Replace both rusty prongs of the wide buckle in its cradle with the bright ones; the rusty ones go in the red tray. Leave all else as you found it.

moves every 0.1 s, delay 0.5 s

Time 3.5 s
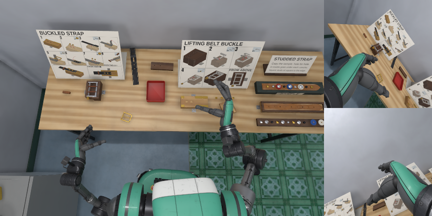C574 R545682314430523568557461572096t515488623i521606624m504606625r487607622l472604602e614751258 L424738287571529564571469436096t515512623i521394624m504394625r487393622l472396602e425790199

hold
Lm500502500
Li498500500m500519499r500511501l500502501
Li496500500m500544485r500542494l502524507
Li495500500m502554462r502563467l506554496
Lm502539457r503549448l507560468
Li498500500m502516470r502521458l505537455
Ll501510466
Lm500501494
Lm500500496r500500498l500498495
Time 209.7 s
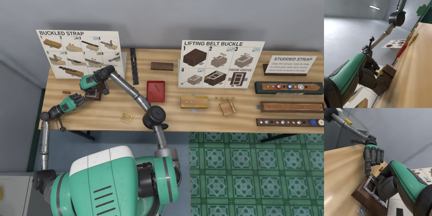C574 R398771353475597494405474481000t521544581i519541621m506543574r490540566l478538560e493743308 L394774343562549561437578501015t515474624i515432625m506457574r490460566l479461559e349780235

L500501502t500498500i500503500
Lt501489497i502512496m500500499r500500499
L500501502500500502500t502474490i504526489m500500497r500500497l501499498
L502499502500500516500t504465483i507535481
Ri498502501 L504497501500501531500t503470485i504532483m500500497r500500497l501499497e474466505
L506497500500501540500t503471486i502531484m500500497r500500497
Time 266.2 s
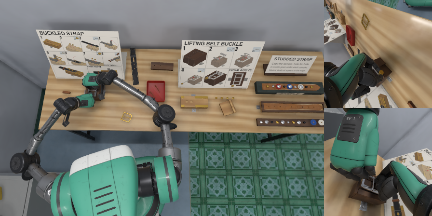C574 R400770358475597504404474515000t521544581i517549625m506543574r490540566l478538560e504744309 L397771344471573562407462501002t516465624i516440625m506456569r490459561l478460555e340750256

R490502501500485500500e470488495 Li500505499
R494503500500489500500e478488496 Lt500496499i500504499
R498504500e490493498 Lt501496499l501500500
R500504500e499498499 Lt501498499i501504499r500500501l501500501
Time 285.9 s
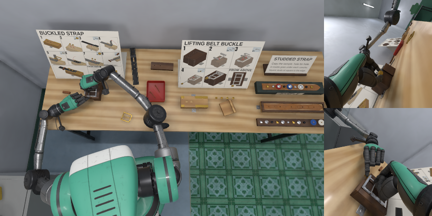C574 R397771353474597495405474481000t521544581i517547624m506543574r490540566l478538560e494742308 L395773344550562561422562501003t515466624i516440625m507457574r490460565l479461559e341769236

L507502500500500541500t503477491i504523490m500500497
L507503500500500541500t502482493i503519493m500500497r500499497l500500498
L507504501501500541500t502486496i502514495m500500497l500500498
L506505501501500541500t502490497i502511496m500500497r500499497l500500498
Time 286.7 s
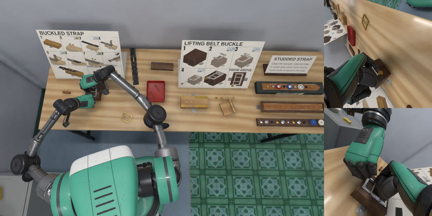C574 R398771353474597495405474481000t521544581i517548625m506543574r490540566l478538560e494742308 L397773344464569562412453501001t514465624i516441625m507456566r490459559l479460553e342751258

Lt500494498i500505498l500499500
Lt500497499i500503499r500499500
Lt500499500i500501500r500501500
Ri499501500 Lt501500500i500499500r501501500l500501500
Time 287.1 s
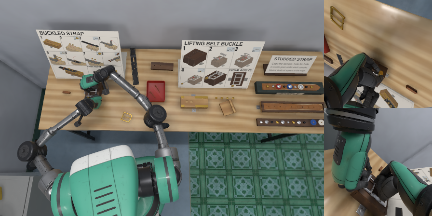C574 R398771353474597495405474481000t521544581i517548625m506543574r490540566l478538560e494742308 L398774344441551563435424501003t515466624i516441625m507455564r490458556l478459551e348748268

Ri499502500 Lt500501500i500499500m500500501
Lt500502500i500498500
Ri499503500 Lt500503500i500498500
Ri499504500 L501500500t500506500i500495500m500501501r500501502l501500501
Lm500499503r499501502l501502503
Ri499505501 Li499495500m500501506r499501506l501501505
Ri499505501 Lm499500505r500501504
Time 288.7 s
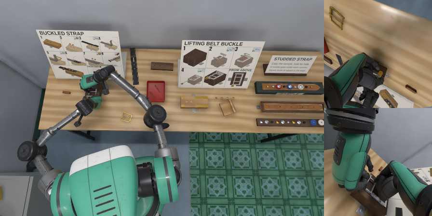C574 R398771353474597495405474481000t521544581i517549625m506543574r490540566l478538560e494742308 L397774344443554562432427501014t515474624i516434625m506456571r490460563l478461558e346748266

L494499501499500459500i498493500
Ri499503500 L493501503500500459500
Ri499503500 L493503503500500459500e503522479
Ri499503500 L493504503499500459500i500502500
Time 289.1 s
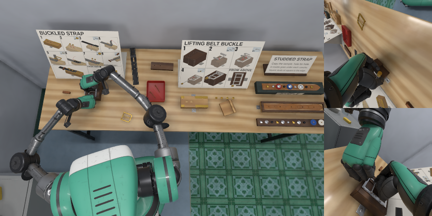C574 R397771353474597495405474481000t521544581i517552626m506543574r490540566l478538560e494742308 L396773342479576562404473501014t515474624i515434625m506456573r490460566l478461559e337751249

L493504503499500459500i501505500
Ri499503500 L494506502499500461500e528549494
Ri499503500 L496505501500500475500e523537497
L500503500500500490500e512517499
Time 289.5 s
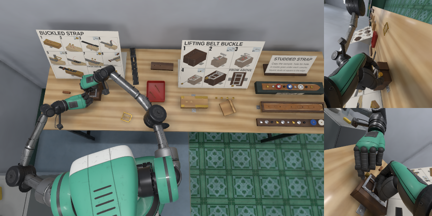C574 R398771353474597495405474481000t521544581i516552626m506543574r490540566l478538560e494742308 L396773343524575561405530502017t515474624i514427626m506456574r490460566l478461559e335758238

hold
hold
hold
L500501500
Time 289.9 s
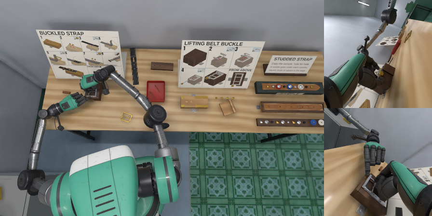C574 R398771353474597495405474481000t521544581i517551625m506543574r490540566l478538560e494742308 L394773344560552561434575501015t515474624i515431626m507457574r490460566l478461559e344774235

hold
hold
Lt500499501i500504500
Ri499505501 L500500501t500497501i500506500
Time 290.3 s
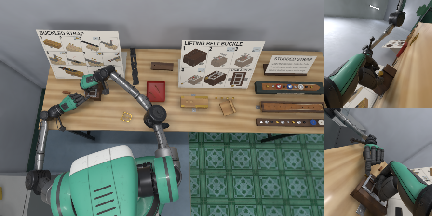C574 R398771353474597495405474481000t521544581i517549625m506543574r490540566l478538560e494742308 L394774344562550561437578501015t515474624i515432626m507457574r490460566l478461559e344774235

Lt500496500i500506500
Lt500494500i500505500
Lt500493498i501507498
L500499500500500503500t501482494i503518493m500500498r500500498l501500498
Ri499506501 L502498500500500516500t500499500i500501500m500500501r499500500l501500500
L504497499501500531500i500501500
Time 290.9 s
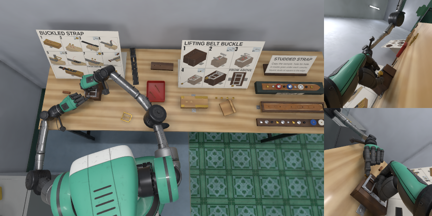C574 R398771353474597495405474481000t521544581i517549625m506543574r490540566l478538560e494742308 L394774344562550561437577501011t515472625i515436626m507457574r490460566l478461559e345774235

L506496499501500539500t501491498i502510497m500500499r500500499l500500499
L507497499501500541500t502482493i503519492m500500497r500500497l500500497
L507497499500500541500t501486495i502515495m500500497
L506498499500500541500t501491497i502510497m500500497r500500497l501499498
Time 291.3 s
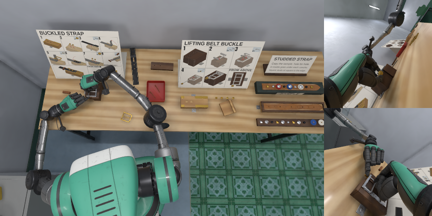C574 R398771353474597495405474481000t521544581i517550625m506543574r490540566l478538560e494742308 L394774344560552561434575501002t515466623i516441625m507457573r490460565l479461558e343772236

L506500500501500541500t501492497i501508497m500500497r500500497l501499498
L506501500501500541500t501493498i501508497m500500497l501499498
L506502500501500541500t501494498i501506498m500500497r500500497l500500498
L506502501501500541500t502489497i502510497m500500497l500500498
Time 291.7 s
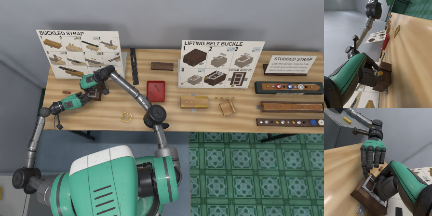C574 R398771353474597495405474481000t521544581i517551625m506543574r490540566l478538560e494742308 L396773344525575562405530502002t515466624i516441625m507456572r490460563l479461557e336757241

Ri499504501 L506503501501500541500t502483494i503517494m500500497r500499498l500500498
L506503501501500538500t502481493i503518493m500500497r500499498l500499498e524490537
L504502501501500525500
Ri499502500 Lt502483495i503516494m500499498r500499499
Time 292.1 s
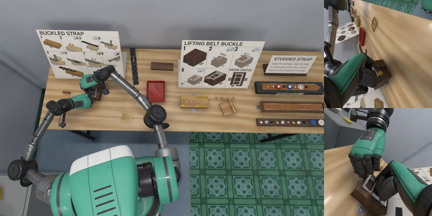C574 R398771353474597495405474481000t521544581i517551625m506543574r490540566l478538560e494742308 L397773343480576562404473501003t515467624i516441625m507456568r490460560l479460554e339751254

Lt501485495i503515494r500499499l500499499
Ri499501500 Lt501486496i502514495r500499499
Ri499503500 L500500500t501489497i501511496r500499499
Lt501491497i501509497r499499499
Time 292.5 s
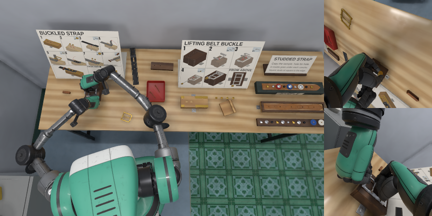C574 R398771353474597495405474481000t521544581i516552626m506543574r490540566l478538560e494742308 L398774344442552563434425501002t515466624i516442625m507456564r490459557l478459552e348748267

Lt500493498i501507498r499499499
Lt500496499i500504499
Lt500499500i500501500r501501500
Lt500501500i500499500
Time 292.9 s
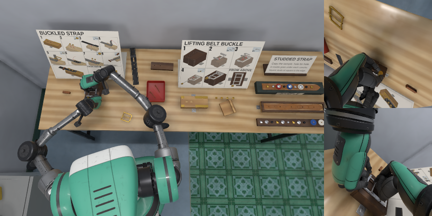C574 R397771353474597495405474481000t521544581i517550625m506543574r490540566l478538560e494742308 L397774344441551563435424500003t515467624i516441625m507455563r490458556l478458551e348748268

Ri499505501 Lt500501500
Lt500502500i500499500
Lt500503500i500498500
Lt500505500i499494500m500502503r499500503l500500502
Ri499505501 Li499493500m500503504r500501503l501502505
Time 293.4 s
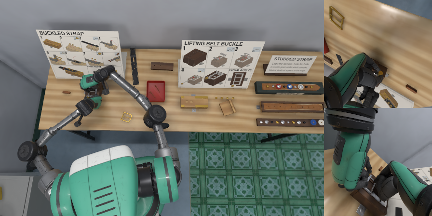C574 R398771353474597495405474481000t521544581i517549625m506543574r490540566l478538560e494742308 L398774344442551563434424501006t515468624i516439626m507455563r491458556l478458551e348748268

Lt500503500m500501507r500501507l501503505
Li499495500l500501504
Ri499506501 Li499495500m499500504r500500503l500500503
Lm499500502r500500502l500500502
Li499495501m500500502r500500502l500500502
Li499495501m500500502
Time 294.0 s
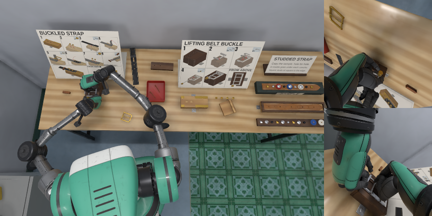C574 R398771353474597495405474481000t521544581i517549625m506543574r490540566l478538560e494742308 L397774344441551563435424501011t515473624i515435625m507458567r490459559l478459554e348748268

L500499500500500491500i499495501m500499502r500500502l500500501
L498498499499500476500i499495501l501501501
L495497498499500464500m500499501
L494496498499500459500
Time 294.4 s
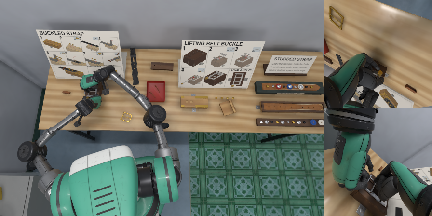C574 R398771353474597495405474481000t521544581i517550625m506543574r490540566l478538560e494742308 L397774344441551563435424501013t515474624i515434625m506458572r491460564l478460558e348748268

L495496498499500458500
L494496499499500459500i498495500
L493498501500500459500
L493500502500500459500
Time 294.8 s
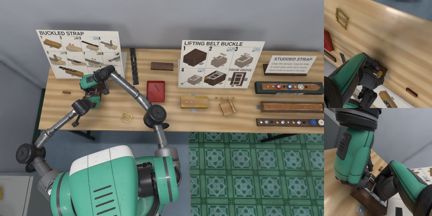C574 R398771353474597495405474481000t521544581i517550625m506543574r490540566l478538560e494742308 L397774343453563562420440501014t515474624i516433625m506457574r491460566l479461559e342750260

L493502503499499458500i498495501
L493503503499499458500i500500501
Ri499504501 L493504503500500459500i501503500e514535487
L493505502500500459500i501504499e521542492
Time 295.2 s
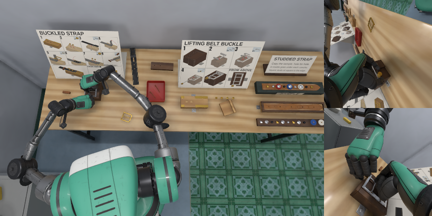C574 R398771353474597495405474481000t521544581i517551625m506543574r490540566l478538560e494742308 L396773342496579561400493502015t515474624i515432625m506456574r491460566l479461560e335753244

L495505502500500468500e523539496
Ri499502500 L498504501500500483500
L500501501500500495500i500501500
hold
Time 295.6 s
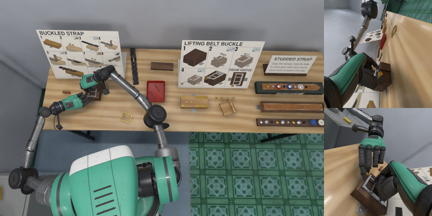C574 R398771353474597495405474481000t521544581i517551625m506543574r490540566l478538560e494742308 L395773343540568561413550501016t515474624i514428626m506456574r491460566l479461560e338764236

Ri499503500
hold
Ri499504501
hold
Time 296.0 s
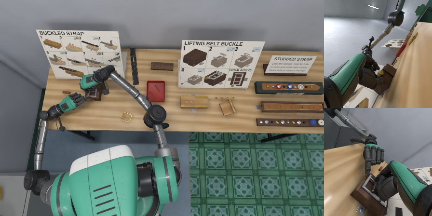C574 R397771353474597495405474481000t521544581i517551625m506543574r490540566l478538560e494742308 L394773344562549561437578501015t515474624i515432625m506456574r491460566l479461560e344774235

Ri499505501
Lt500496500i500504500
L501499500
Lt500496500i500504500
Lt500496500i500504500
Lt500501500i500501500
Ri499505501 Lt501489497i502512497m500500499r499500499l500500499
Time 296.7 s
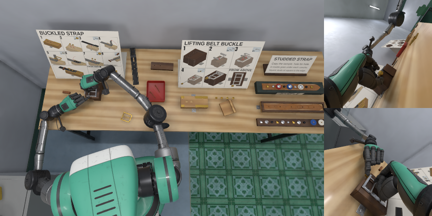C574 R398771353474597495405474481000t521544581i517550625m506543574r490540566l478538560e494742308 L394774344562550561437577501015t515474624i515432625m506456574r491460566l479461560e344774235

Lt500499500i500502500m500500501r499500500l499500500
Lt501490497i501509497m500500499r500500499l500500499
Lt502476490i504523489m500500497r500500497l500499498
Lt504466483i507532482l501499497
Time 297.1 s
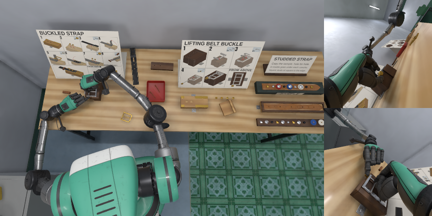C574 R398771353474597495405474481000t521544581i517549625m506543574r490540566l478538560e494742308 L394773344562550561437577501007t515469624i515437625m506456574r491460566l479461560e344774235

Ri499506501 Lt504470486i505530484m500500497r500500497
Li505530484m500500497r500500497l501499498
Lt506478490i505523488m500500497l500500498
Lt505484493i503518491m500500497r500500497l500500498
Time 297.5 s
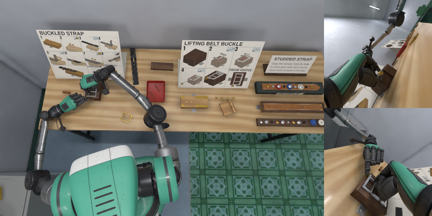C574 R398771353474597495405474481000t521544581i517550625m506543574r490540566l478538560e494742308 L394773344562550561437577501002t515466623i516441625m506456573r490460565l478461559e344774235

L504503500500501509500t504491496i502511495m500500497l500500498
L506501500500501524500t504497499i501505498m500500497r500499497l500499498
L509500500500501535500t503503501i499500500m500500497l500499498
L509501500500500540500t503504501m500499498r500499499
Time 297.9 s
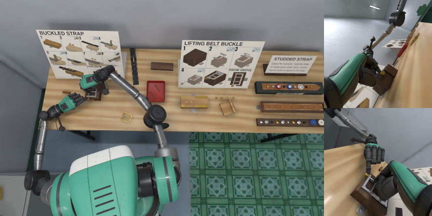C574 R397771353474597495405474481000t521544581i517550625m506543574r490540566l478538560e494742308 L393773344562549562437578501000t513458621i517447623m507456569r490460561l479460555e344774235

L509502499500500540500t502504502i499498501r500498499
L508503499500500540500t503502501i500501500m500500501r500499500
L507504500500500541500i500501500m500500502r500499501l501501501
L507504501500500541500m500501503r500500502l501501502
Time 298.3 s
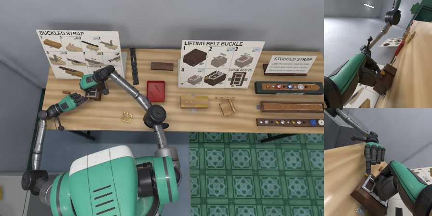C574 R397771353475597495405474481000t521544581i517550625m506543574r490540566l478538560e494742308 L394772344550561562422563502000t513458621i517446623m507456565r490459558l478459553e339765237

L506505501500499541500t503499500
L506506501500499540500
Ri499504501 L505506501500499540500r500500501
L505506502500499541500m500500501l500500501e523490540
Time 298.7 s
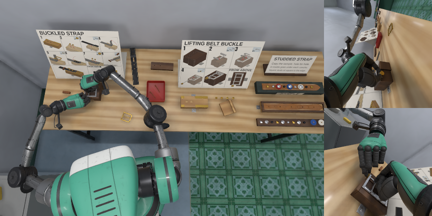C574 R398771353474597495405474481000t521544581i517551625m506543574r490540566l478538560e494742308 L396772343505578562400505502000t513462622i516443624m507456565r490458558l478459552e336754244

Ri499503500 L503504502501499533500t503495499
L501502501501500517500t502493498i501505498
Ri500502500 L499501500500500505500i501506498
Lt500493498m500500499l500500499
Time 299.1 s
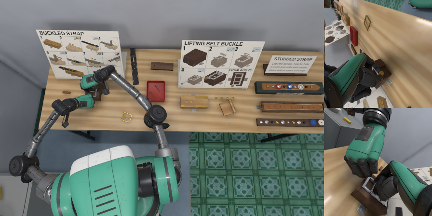C574 R398771353474597495405474481000t521544581i517551625m506543574r490540566l478538560e494742308 L397773343462568563413451501001t513465623i516441625m507456567r490458559l479460554e342750259

hold
Ri499504501 Lt500497499i500503499m499500500
Lt501500500i500501500m500500501l500500501
Lt501502500i500499500
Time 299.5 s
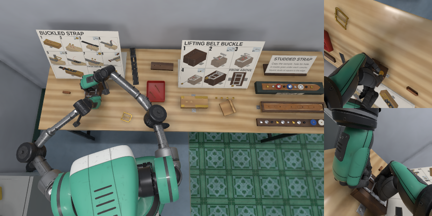C574 R398771353474597495405474481000t521544581i517550625m506543574r490540566l478538560e494742308 L398773344444554563431428500001t514465623i516441625m507456568r490458560l479460555e347748267

Lt501502500i500498500
Ri499503500 Lt501503500i500498500
Lt500503500i500498500
Lt500504500i500496500
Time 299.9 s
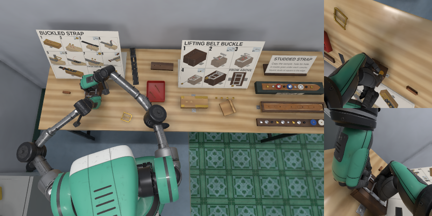C574 R398771353474597495405474481000t521544581i517550625m506543574r490540566l478538560e494742308 L398773343444554563431427501001t514465623i516440625m507456568r490458560l478460554e347748267

Ri499505501 Li500497500
Lt500503501i499497500m500500502r500500502l500500501
Lt501503501r500502503l500500502
Ri499505501 L499500499500500492500m500500502r500501503
L497498498499500478500i500498500m500500502
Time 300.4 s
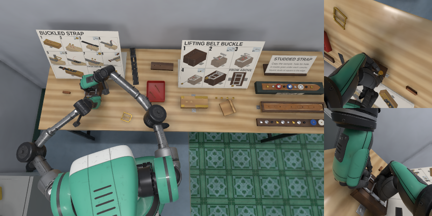C574 R398771353474597495405474481000t521544581i517549625m506543574r490540566l478538560e494742308 L397774344444554563431427501006t514469623i516438625m507456568r490458560l478460555e347748267

Ri499505501 L495497498499500468500i500497501
Ri499505501 L494497498499500464500l501501501
L494497498499500463500
L494497499499500463500i499499500
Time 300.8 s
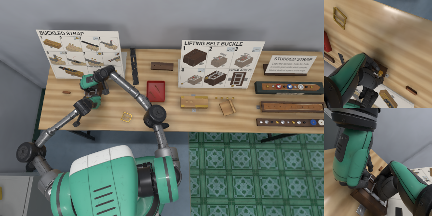C574 R398771353474597495405474481000t521544581i517549625m506543574r490540566l478538560e494742308 L397774343446556563429430501012t515473624i515435625m507456570r490459563l478460557e346748266

Ri499506501 L494499501500500463500
L494500502500500463500i499500500
L493501502500500463500
L493502503499500463500m499500501
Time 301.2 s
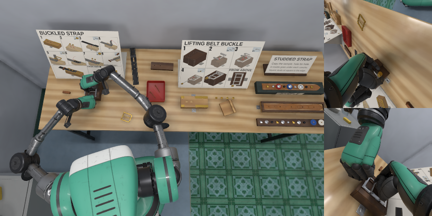C574 R398771353474597495405474481000t521544581i517550625m506543574r490540566l478538560e494742308 L396773342483577561403477501013t515473624i516433626m507457571r490459564l479461558e338751252

L494503503500500471500m499500502r500500501l500500501e505518488
L497502502500500485500t500501500r500500502e503510495
Lm500500502l500500501
Ll500500501
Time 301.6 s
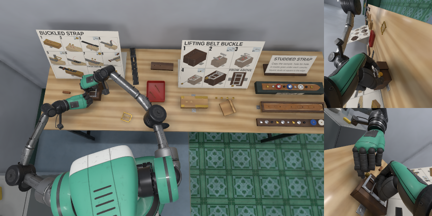C574 R398771353474597495405474481000t521544581i517550625m506543574r490540566l478538560e494742308 L396772342518577561403522501014t515473624i515433625m507457571r490459564l479461558e335755240

Lr500501501
hold
Ri499505501 L500501500
L501501501
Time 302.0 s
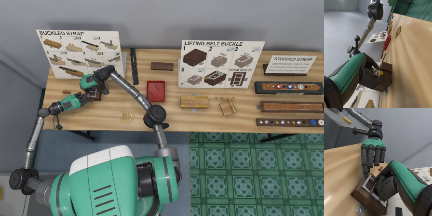C574 R398771353474597495405474481000t521544581i517550625m506543574r490540566l478538560e494742308 L395773343538570561412547501014t515474624i515432626m506457573r490459565l479461559e336760237

hold
L501501501
hold
L500500500
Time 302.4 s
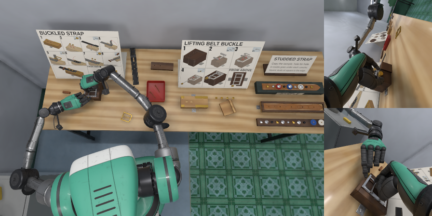C574 R398771353474597495405474481000t521544581i517550625m506543574r490540566l478538560e494742308 L395773343537570561411547501014t515474624i515432626m506457574r490460566l479461559e336760237

hold
Ri499504501
hold
hold
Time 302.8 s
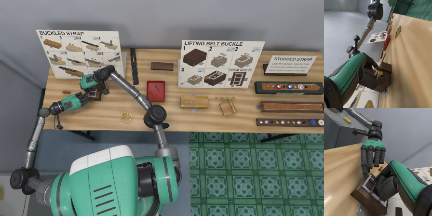C574 R398771353474597495405474481000t521544581i517550625m506543574r490540566l478538560e494742308 L395773344537570561411546501014t515474624i515432626m506457574r490460566l479461559e336760237

Ri499503500 L499499501
Ri500502500
L499499500
hold
Ri499504501
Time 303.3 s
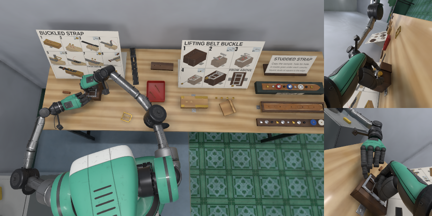C574 R398771353474597495405474481000t521544581i517551626m506543574r490540566l478538560e494742308 L395773343537570561411546501014t515474624i515432626m506457574r490460566l479461559e336760237

hold
Lt500496500i500505500
Li501506500
Lt500496500i501506500
Lt500496500i501506500
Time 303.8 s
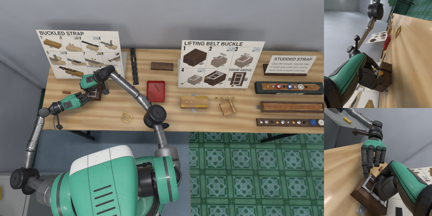C574 R398771353474597495405474481000t521544581i517550625m506543574r490540566l478538560e494742308 L395773344537570561411547501014t515474624i515432626m506457574r490460566l479461559e336760237

Li500506500
Lt500497500i500501499
Lt500496500i500500499
Lt501491497i502513496m500500499r500500499
Lt503478491i505527489m500500497r500500497l500500498
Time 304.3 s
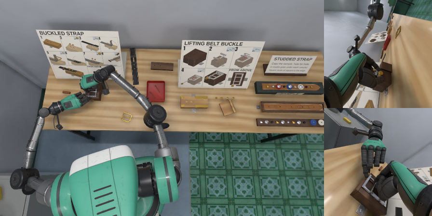C574 R398771353474597495405474481000t521544581i517550625m506543574r490540566l478538560e494742308 L395773344537570561411547501006t515469624i516439626m506457574r490460566l479461559e336760237

Lt504467484i508538480l501500497
Lt505467483i508537479m500500497r500500497
Ri499503500 Lm500500497r500500497l501499498
Lm500500497r500500497l500500498
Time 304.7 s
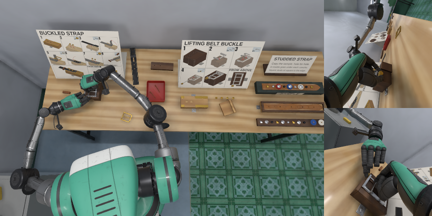C574 R398771353474597495405474481000t521544581i517550625m506543574r490540566l478538560e494742308 L395773344537570561411547501003t515466624i516440626m506457574r490460566l479461559e336760237

Lm500500497r500500497l500500498
Ri499504501 Lt504469485i507534481m500500497r500500497l500500498
Ri499505501 Lt504471486i507533482m500500497l500499498
Lt504472487i506532483m500500497r499499498l500499498
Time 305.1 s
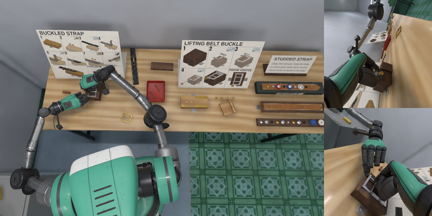C574 R398771353474597495405474481000t521544581i517550625m506543574r490540566l478538560e494742308 L395773344538570561412547501000t515465623i516443625m506456570r491460562l479460556e336760237

L500502500500500503500t504474489i506530485m500500497l500499498
L502502500500500509500t504475489i506529485m500499498r500499499
L502502500500500512500t504476490i505528486m500499498r500499499l500499499
L502502500500500508500t504477490i505528487l500499499
Lr500499499
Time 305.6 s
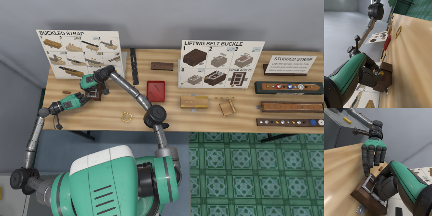C574 R398771353474597495405474481000t521544581i517550625m506543574r490540566l478538560e494742308 L395773344538569561412547501000t515465623i516443625m507456566r491460559l479460553e336760237

hold
Ri499505501
Lr499498499
Lt504477491
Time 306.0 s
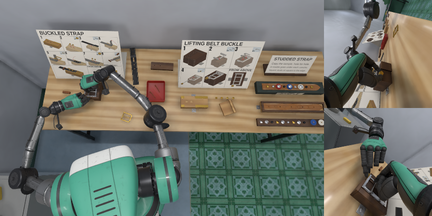C574 R398771353474597495405474481000t521544581i517550625m506543574r490540566l478538560e494742308 L395772344530573562407536502001t515465623i516443626m507455563r490459557l478458551e335757238

L500502500499500503500t504478491i504527487
L501502500499500509500
L502502500500500512500
L501502500500500508500
